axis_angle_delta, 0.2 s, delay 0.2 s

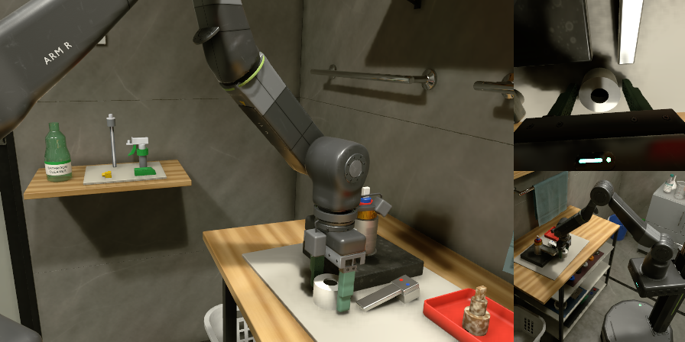R 556 -313 27, 0 0 -100, -61 -79 0, 71. Camera -60 -506 410, 85 46 -26, 48 -88 1

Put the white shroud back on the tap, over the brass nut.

position: 0.0 0.0 -0.2; rotation: -0.23 -0.97 0.00 0.3
